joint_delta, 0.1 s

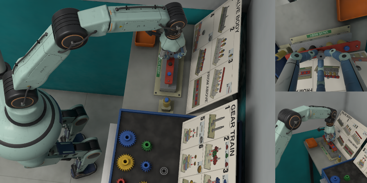R joints 9 25 73 2 72 -27, 544 -81 110, 0 0 -100, 95 30 0, 20, tips 0 -18 146, 15 9 145, -17 8 146. Torso joints 203. Base. Camera 170 -748 1458, 13 39 -91, 92 -40 -4

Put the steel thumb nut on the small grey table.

R500501497499502228485t500512495i487491493m515493493
